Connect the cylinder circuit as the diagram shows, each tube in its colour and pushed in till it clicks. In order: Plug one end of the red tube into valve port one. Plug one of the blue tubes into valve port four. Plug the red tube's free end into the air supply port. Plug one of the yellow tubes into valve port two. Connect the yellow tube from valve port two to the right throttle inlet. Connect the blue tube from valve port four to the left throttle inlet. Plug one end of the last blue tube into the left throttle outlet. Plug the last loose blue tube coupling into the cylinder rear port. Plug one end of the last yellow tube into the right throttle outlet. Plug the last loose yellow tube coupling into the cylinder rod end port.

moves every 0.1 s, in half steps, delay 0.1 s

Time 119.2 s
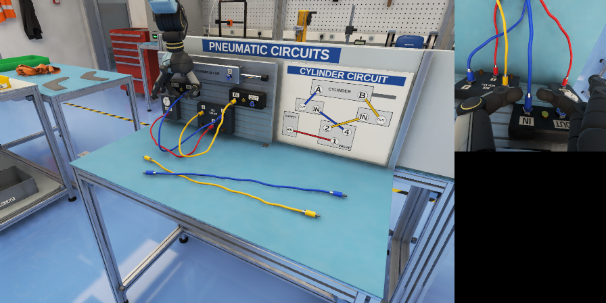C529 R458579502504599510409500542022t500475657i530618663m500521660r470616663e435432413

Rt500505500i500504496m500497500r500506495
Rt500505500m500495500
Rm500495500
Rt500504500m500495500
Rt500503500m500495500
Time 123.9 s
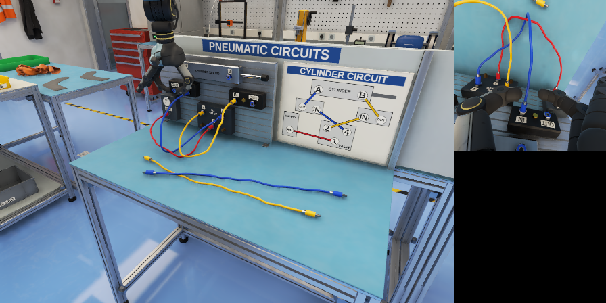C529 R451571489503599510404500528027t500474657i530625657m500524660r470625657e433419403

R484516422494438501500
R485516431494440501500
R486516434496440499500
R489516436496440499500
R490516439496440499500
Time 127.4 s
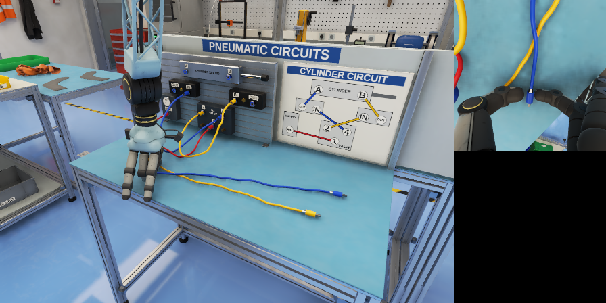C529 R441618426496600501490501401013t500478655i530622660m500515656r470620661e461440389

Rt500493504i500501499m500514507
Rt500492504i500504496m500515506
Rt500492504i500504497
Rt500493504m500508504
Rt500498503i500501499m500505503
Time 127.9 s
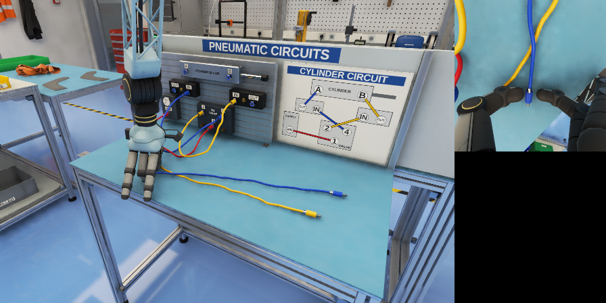C529 R441617426496600501490500401022t500476656i530624658m500522658r470625657e461440389

R500506500500498500500t500505502m500498502
R499508502t500505501m500497501
R499510502499496502500
R499510502t500503501m500496501
hold
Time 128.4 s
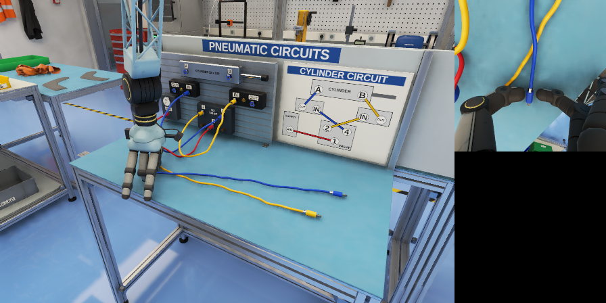C529 R441617426496600501491501400017t500479657i530624657m500520659r470625657e461440389

R498510499t500502501m500497501
R498510499498500499500t500502501m500497501
Rt500502501m500497501
Rt500503501
Rt500499501m500500501
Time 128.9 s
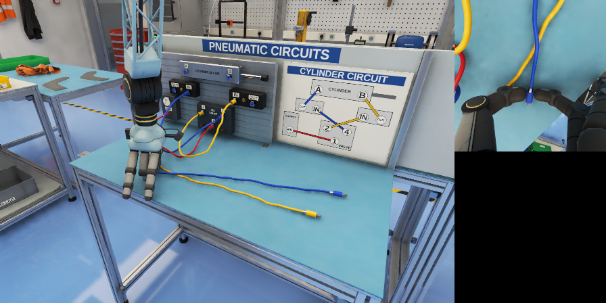C529 R441617427496600501492501400011t500481657i530624657m500516658r470625657e461440390

R498494496t500509496i500496504m500485493r500497503
R498470499t500517490i500493506m500472482r500493506
R498438511500510500500t500523485i500493506m500466474r500491508
R497412522500524500500i500492506r500492507
R494402532499540502500t500523485i500492506m500467475r500492506
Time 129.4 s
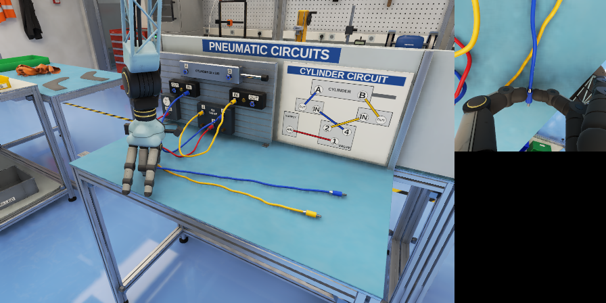C529 R441612427496600501490500401005t500483656i530619662m500512657r470620661e460436387

R494402539499552502500i500492506r500492506
R493412543499560502500i500492505r500494504
R492426549500562500500i500492505
R492442557500562500500i500492505r500499500
R492452559500562500500i500492505m500466474
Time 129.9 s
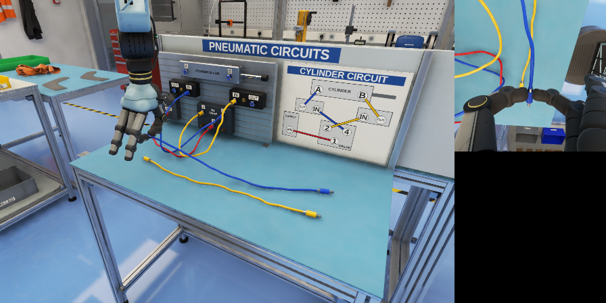C529 R439589437496600502448500415005t500484656i530607670m500513658r470606671e452419380

R491462561499562502500
R490468563499562502500
R491474566502560501500
R491476566500560500500
R490480567500560500500
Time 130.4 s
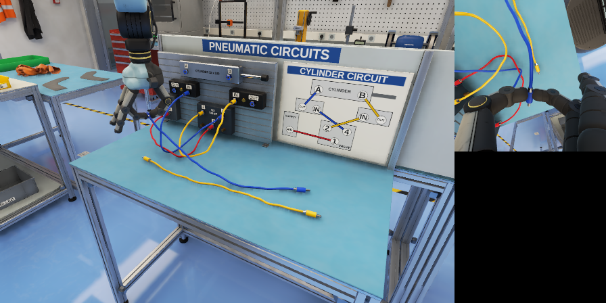C529 R437579453498600504411500455005t500484656i530600675m500513658r470602674e442414387

R489484572500562500500
R489486576501562498500
R489486579501562498500
R488488588501560498500
R490490599500560500500
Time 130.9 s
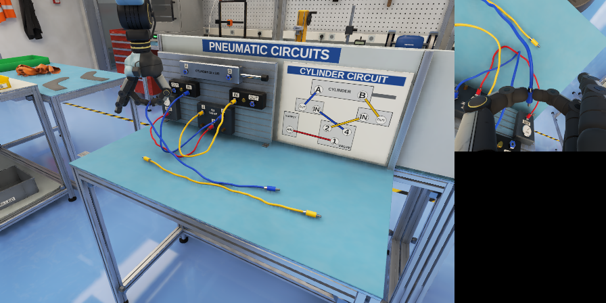C529 R435575471500600505400500508005t500484656i530600675m500513658r470602674e430413399

R494494608500552500500
R501500613500542500500
R513512601501524498500
R527524582501510498500
R533524562
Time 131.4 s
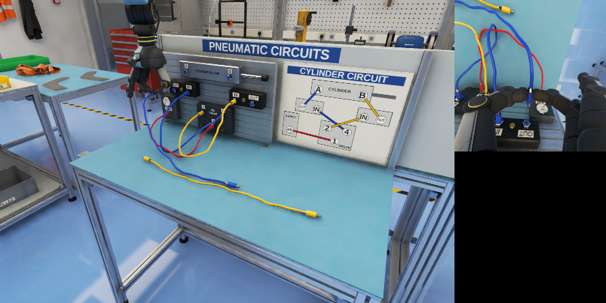C529 R434574497502600504412500547005t500484656i530600675m500513658r470602674e423423415

R532516550
R520506532
hold
hold
hold
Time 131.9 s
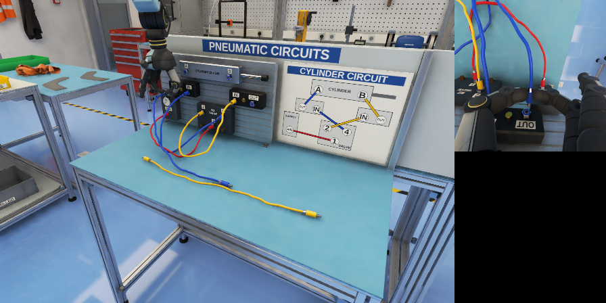C529 R440578508502600504412500548005t500484656i530600675m500513658r470602674e425432420

hold
R507494504503502499500
R511490509504504498500
R512492510504504498500
R508500510
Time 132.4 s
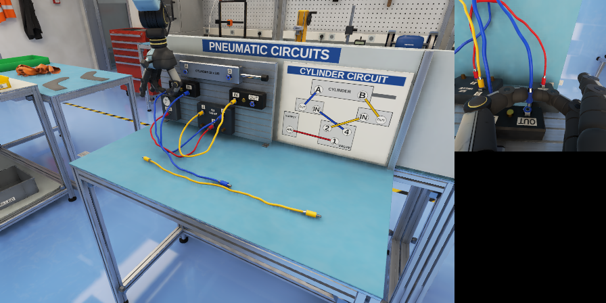C529 R441577509503600506413500549005t500484656i530600675m500513658r470602674e425431420

R505504508
R503506507
R503506507
R505504508
R508500513
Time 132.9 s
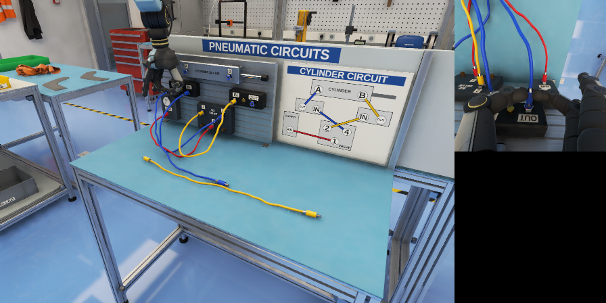C529 R443578511504600507413500549005t500484656i530600675m500513658r470602674e425433421

R511498517
R514498523
R515500524
R515498524
R510500518
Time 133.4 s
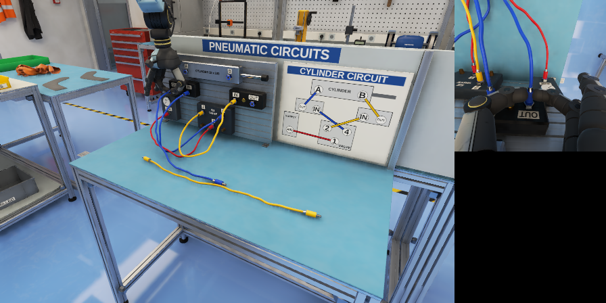C529 R444578514504600507413500549005t500484656i530600675m500513658r470602674e426436422

R507498514
R507498512e508506498
R505498508
R503498507
hold
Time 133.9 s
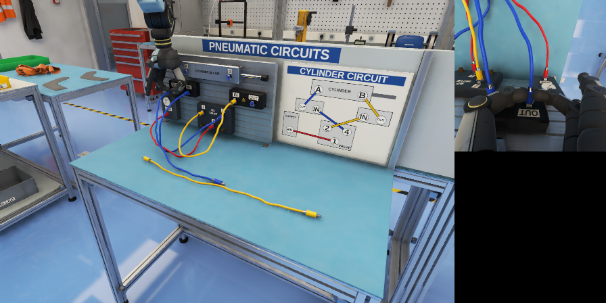C529 R445578514504600507413500549005t500485656i530600675m500513658r470602674e426436422

hold
R502498501
R498498496
R497498493
R495500492
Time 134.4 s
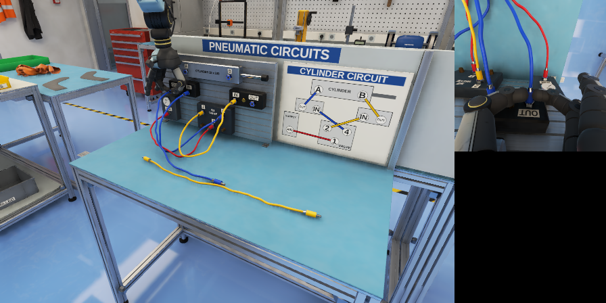C529 R444578514504600507413500549005t500485656i530600675m500512658r470602674e426435422

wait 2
R497500493t500512493m500481489r500503498
R498498496t500501500m500499500r500501500
R499500497t500499500
Rm500500499
R498502499t500499499m500499499
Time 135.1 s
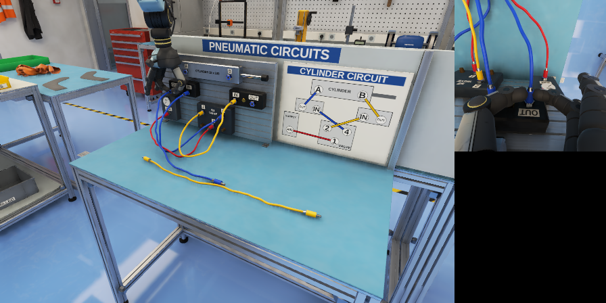C529 R444577514504600507413500549008t500483657i530600675m500514659r470602674e426435422

R499498497t500499499i500502499m500500499
R494478491t500495500i500506497m500504500r500505497
R490458479t500491501i500514491m500509501r500513491
R480454451t500492501i500513491m500510501r500511493
R473468420500504500500t500495501i500511492m500506501r500514489
R485486395499512502500i500512490
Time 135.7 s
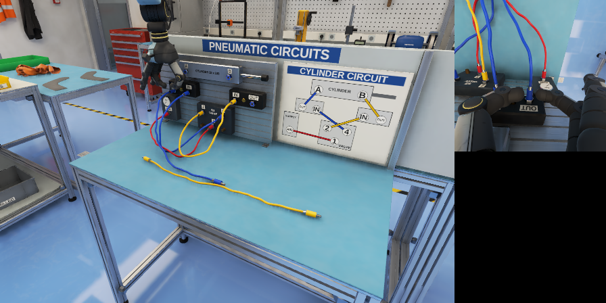C529 R442571510504600507413500549022t500476657i530610668m500522659r470612668e425428418

R505498379499522502500i500511492r500509492
R524506372496530502500r500507494
R531508372496538502500
R532508375496546502500
R534508374496552502500i500501499
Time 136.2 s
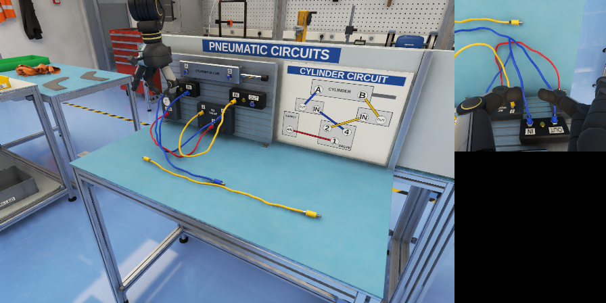C529 R443571480505600506425500566027t500474658i530624658m500524660r470624657e423413405

R536508375496556502500
R538510379498558503500
R542510381498558503500
R547510385498558503500
R556510389498558503500
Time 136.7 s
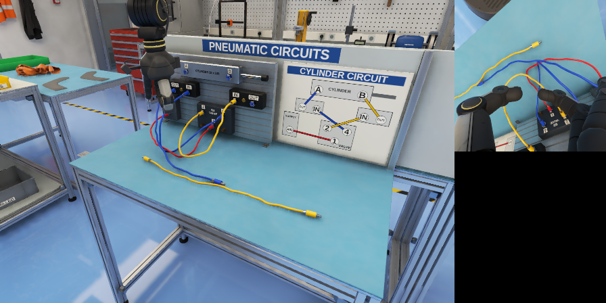C529 R453573449504600502465499594027t500474658i530624657m500524660r470625657e424405395

R563514393498558503500
R576516399498558503500
R588518409498556503500
R603520426499552502500
R610522441499546502500
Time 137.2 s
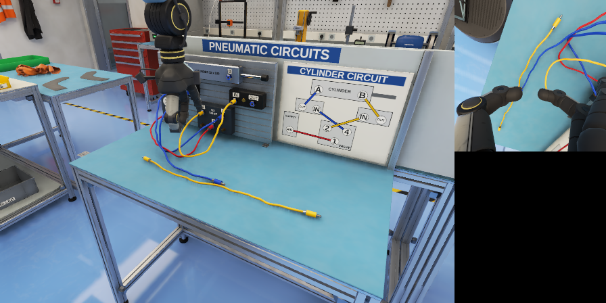C529 R470576423502600500515500599027t500474658i530624657m500524660r470625657e432405385

R609520457499538502500
R602518469502530501500
R587516476500520500500
R572512480501514498500
R543508490
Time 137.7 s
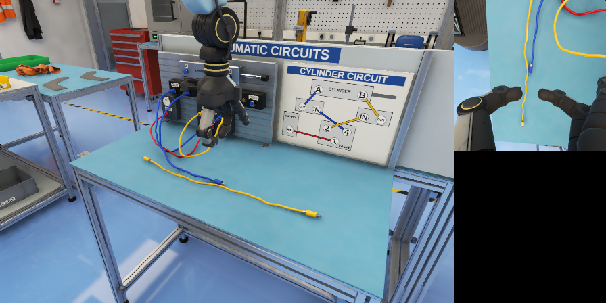C529 R495581412499600500545500589027t500474658i530624657m500524660r470625657e447413379

R517502497501502498500
hold
hold
hold
R490526505498498499500
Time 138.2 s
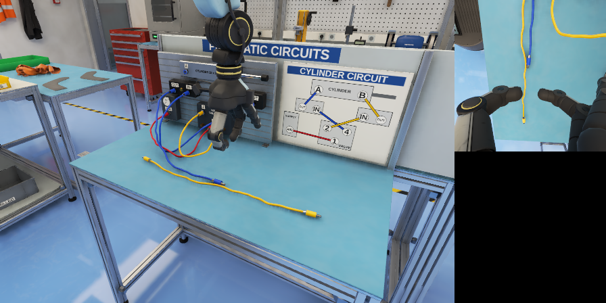C529 R501582410500600500548500588027t500474658i530624657m500524660r470625657e449415378

R476554511498496499500
R467580517498492496500
R466586516499490494500
R465586513499490494500
R471580512498492496500
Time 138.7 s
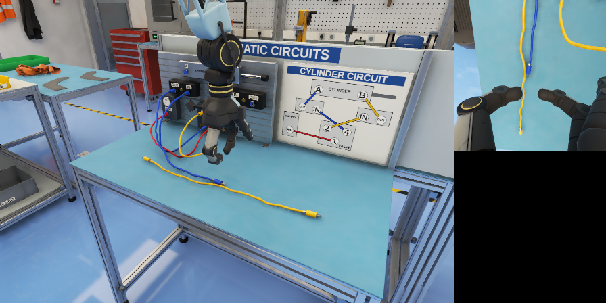C529 R496596413502600499544500590027t500474658i530624657m500524660r470625657e452423386

R479568510499494497500
R490558505
R494546501
R499534502
R505518515
